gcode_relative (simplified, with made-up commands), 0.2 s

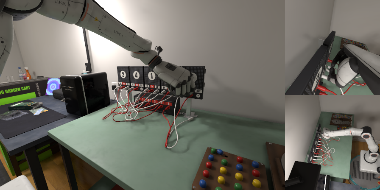R 735 -166 901, 39 -4 -92, -5 -100 2, 0, tips 24 51 155, 26 77 157, 9 63 90, -15 61 80, -31 59 73. Base. Camera 131 -386 1097, 77 58 -28, 59 -81 -6

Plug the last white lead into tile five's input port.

G91 G1 X0.6 Y0.0 Z0.1 A0.0 B0.0 C0.0 S0.2
